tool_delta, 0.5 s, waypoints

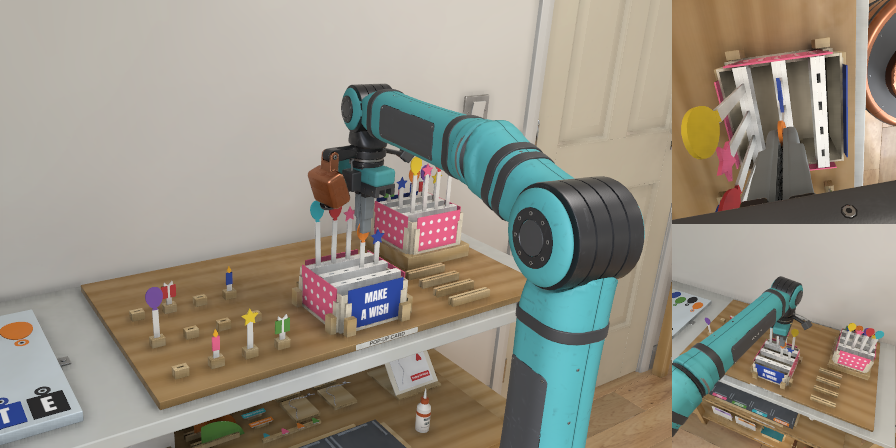R 68 469 1257, 0 100 0, 62 0 -79, 2. Base. Camera 654, 1 35 94, 100 -4 0

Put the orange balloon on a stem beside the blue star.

R500500500500500500518 B500499500
